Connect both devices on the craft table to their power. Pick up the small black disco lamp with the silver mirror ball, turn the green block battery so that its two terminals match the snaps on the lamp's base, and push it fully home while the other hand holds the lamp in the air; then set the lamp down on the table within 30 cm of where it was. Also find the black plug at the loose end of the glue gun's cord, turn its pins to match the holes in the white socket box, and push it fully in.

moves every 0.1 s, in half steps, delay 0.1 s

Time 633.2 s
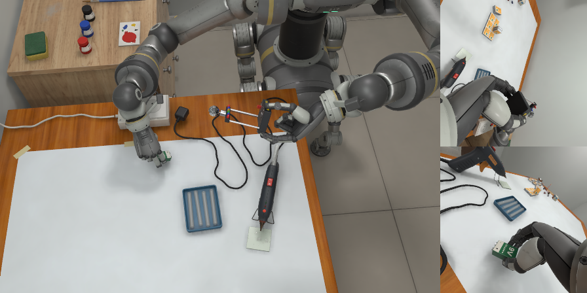C558 R450768408498600504536505407022t513522605i519556605m505556605r491535547l482535543e450745501 L518680377404479516526419553038t512485604i520435605m505435605r491464547l482465543e627690429

R511498503485508550500t501517495i499491497m500492497r500501500
R511500503485508550500t501516496
R511500503484506551500i499491498
R511500503484506551500
R511500503485506550500m500493498e511518510
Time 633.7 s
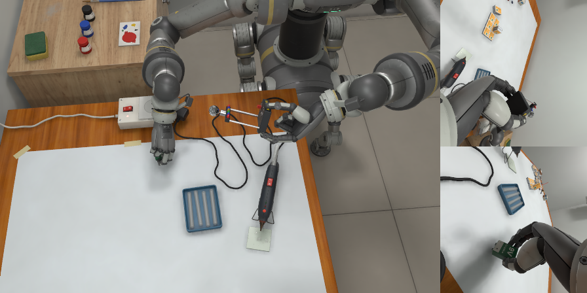C558 R452767408452587492527506404022t513521605i519556605m505556605r491536547l482535543e451746508 L518680377404479516526419553038t512485604i520435605m505435605r491464547l482465543e627690429

R508500502485506550500e512520505
R508502502484508551500
R506502503486508548500 Lt504470491m500516495
R505500501486506540500
R504500500490504531500
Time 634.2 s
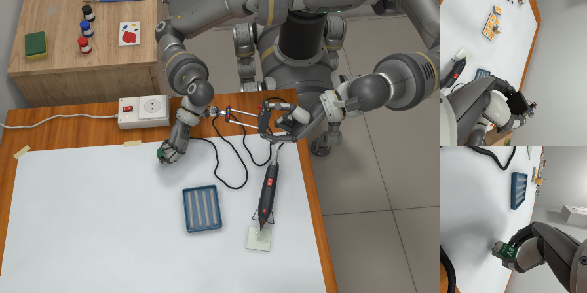C558 R453766409418555486518502402022t513521605i520556606m505556606r491536547l482535543e454752508 L518680377404479516526419553038t513486604i520435605m506435605r491464547l482465543e627691429

R503502501494502522500
R501500502496502514500
hold
hold
hold
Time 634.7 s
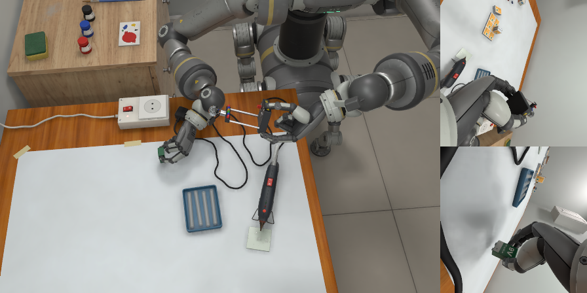C558 R453766409411542486516500401022t513521605i520556606m505556606r491536547l482535543e455753508 L518680377404479516526419553038t513486604i520435605m506435605r491464547l482465543e627691429

R500508500
R500514500497500499500
R500514500496500498500
R500512500
R498508501499500498500
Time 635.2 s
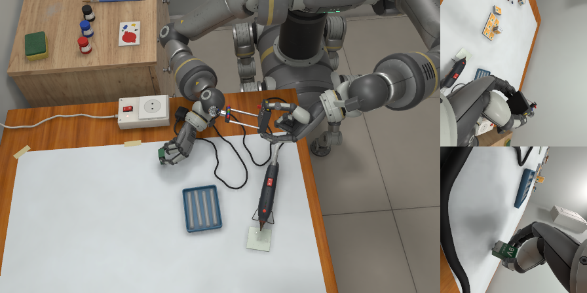C558 R453768409411543485516499401022t513521605i520556606m505556606r491536547l482535543e456755509 L518680377404479516526419553038t513486604i520435605m506435605r491464547l482465543e627691429

R498506501
R500504500
hold
Rt502518495i499490497m500492497
Rt502520494m500491496
